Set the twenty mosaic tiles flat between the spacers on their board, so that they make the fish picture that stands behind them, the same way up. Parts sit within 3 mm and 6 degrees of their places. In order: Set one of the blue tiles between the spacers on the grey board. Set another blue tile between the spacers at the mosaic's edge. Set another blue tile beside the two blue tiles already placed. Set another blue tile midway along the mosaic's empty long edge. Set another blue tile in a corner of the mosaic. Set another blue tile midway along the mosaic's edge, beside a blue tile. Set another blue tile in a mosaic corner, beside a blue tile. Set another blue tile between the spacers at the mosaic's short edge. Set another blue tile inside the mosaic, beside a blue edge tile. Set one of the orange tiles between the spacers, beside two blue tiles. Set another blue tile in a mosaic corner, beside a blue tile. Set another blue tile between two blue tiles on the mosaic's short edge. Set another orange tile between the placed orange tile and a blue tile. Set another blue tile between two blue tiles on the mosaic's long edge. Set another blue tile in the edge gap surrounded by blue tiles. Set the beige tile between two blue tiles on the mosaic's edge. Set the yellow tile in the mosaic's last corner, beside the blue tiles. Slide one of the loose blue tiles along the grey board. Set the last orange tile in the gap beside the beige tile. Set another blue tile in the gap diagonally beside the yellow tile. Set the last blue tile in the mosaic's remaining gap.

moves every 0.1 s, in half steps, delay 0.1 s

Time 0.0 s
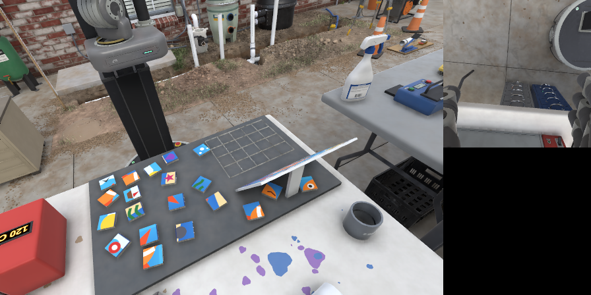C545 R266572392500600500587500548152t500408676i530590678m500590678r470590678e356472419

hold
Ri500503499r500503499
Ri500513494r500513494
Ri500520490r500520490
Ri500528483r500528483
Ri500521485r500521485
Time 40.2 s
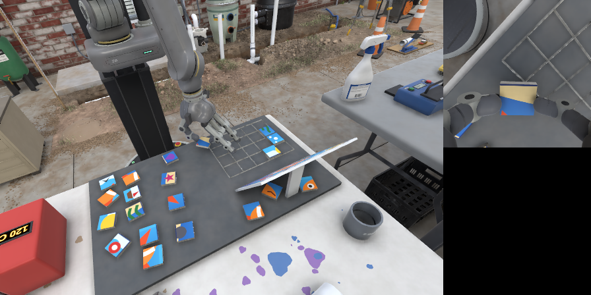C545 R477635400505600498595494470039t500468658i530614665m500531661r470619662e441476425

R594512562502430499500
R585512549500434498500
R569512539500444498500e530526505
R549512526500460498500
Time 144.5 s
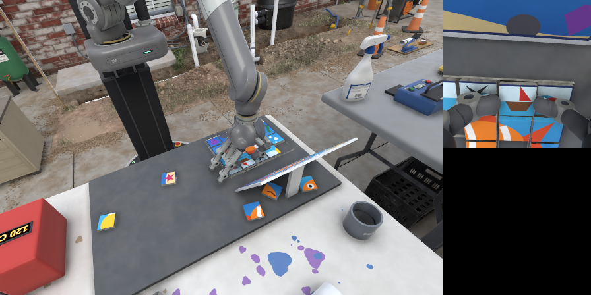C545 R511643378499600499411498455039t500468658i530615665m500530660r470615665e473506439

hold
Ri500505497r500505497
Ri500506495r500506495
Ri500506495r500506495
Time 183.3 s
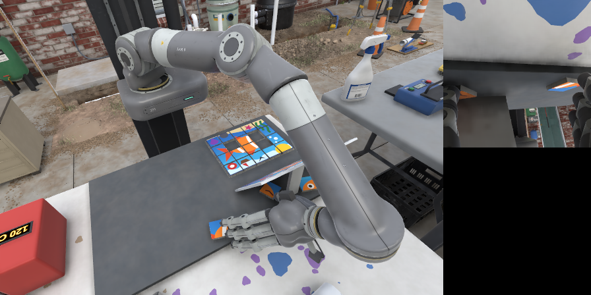C545 R514638325446568550424486437152t500407676i530591678m500591678r470591678e509551370

R479498501
R479500501
R479500501
R481500502
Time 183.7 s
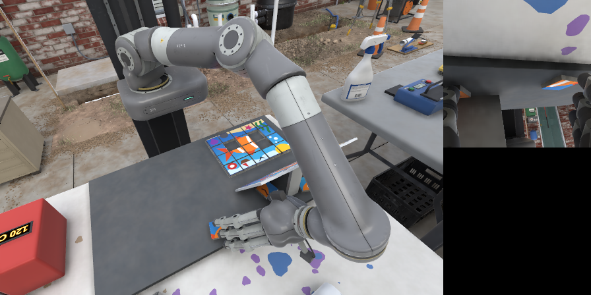C545 R509638325446568550424486437152t500407676i530591678m500591678r470591678e510548371

R485500501
R490500500
R492500500
R497500497
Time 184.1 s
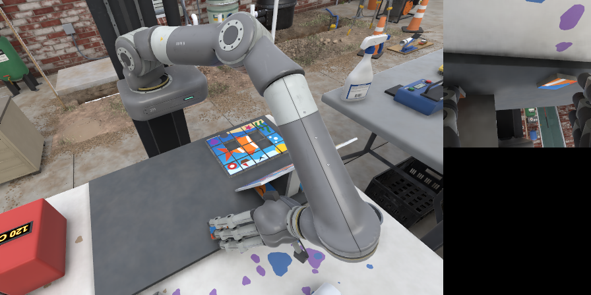C545 R506638325447568550423486437152t500407676i530591678m500591678r470591678e510546372

R501498494
R501488494
R501474494
R503456486
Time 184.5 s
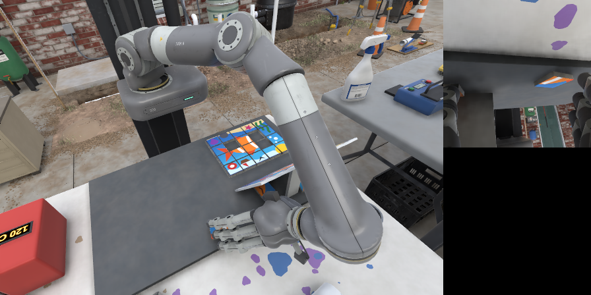C545 R506636324446568550424486437152t500407676i530591678m500591678r470591678e509546372

R504448476
R502466482
hold
hold
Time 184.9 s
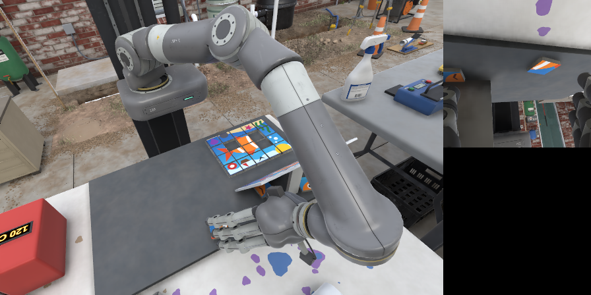C545 R507628321447568550424486437152t500407676i530591678m500591678r470591678e507543370

hold
R500500500
Rt500499499i500502500m500501499r500501500
Rt500491495i500509496m500509495r500509496
Rt500482487i500518489m500518489r500518489
